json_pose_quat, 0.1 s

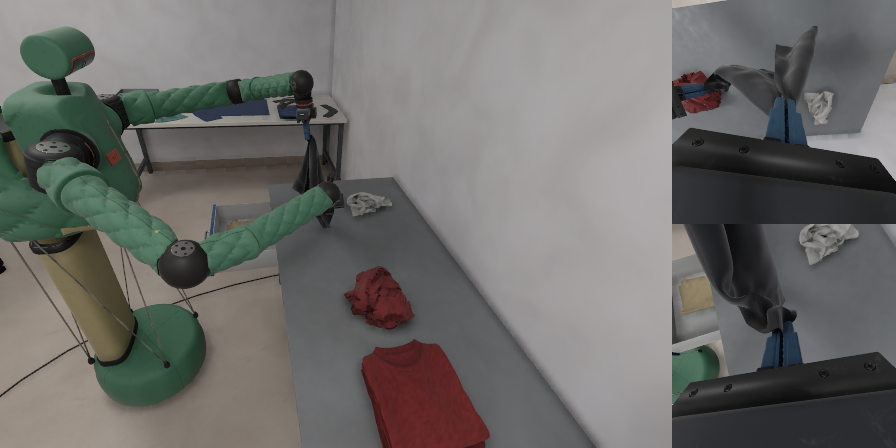R 913 -190 1086, 20 69 -70, 98 -15 14, 2. L 860 39 1290, 10 -2 -99, 32 95 1, 2. Base. Camera 655 -1284 1814, 21 78 -58, 97 -22 5
{"right": {"position": [0.913, -0.190, 1.086], "rotation": [0.201, -0.681, -0.622, -0.331], "gripper": 0.002}, "left": {"position": [0.860, 0.039, 1.290], "rotation": [0.052, 0.164, 0.985, -0.001], "gripper": 0.002}, "base": [0.000, 0.000, 0.000]}

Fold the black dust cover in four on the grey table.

{"right": {"position": [0.893, -0.206, 1.102], "rotation": [0.161, -0.694, -0.650, -0.264], "gripper": 0.000}, "left": {"position": [0.848, 0.052, 1.267], "rotation": [0.039, 0.205, 0.978, -0.002], "gripper": 0.000}}
